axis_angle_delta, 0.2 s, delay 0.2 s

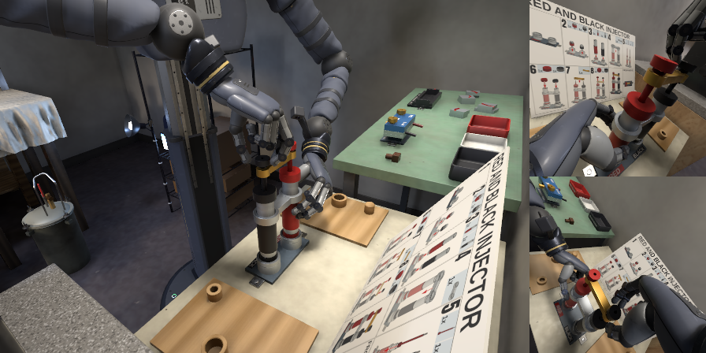R 460 -35 259, 0 -1 -100, 58 82 -1, 32, tips 15 23 124, 24 71 126, 6 70 125, -10 41 61, -22 40 55. L 426 48 106, 7 -82 -57, -100 -9 0, 30, tips 15 -25 124, 24 -70 125, 5 -71 125, -10 -43 56, -22 -42 51. Base. Camera 883 -253 475, -78 41 -47, 49 87 -6

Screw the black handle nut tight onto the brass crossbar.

right position: 0.3 -0.1 0.1; rotation: 0.01 0.01 1.00 27.7; gripper: 3.2; thumb: 0.0 0.0 0.0; index: 0.0 0.1 0.0; middle: 0.0 0.0 0.0; ring: 0.0 -0.1 0.5; little: 0.1 0.0 0.3
left position: 0.0 0.1 -0.4; rotation: 0.74 0.66 0.10 0.3; gripper: 1.5; thumb: 0.1 -3.5 -1.4; index: -0.2 1.9 -0.6; middle: 0.0 1.7 -0.6; ring: 0.0 0.1 0.0; little: 0.0 0.0 0.0
base: 0.0 0.0 0.0
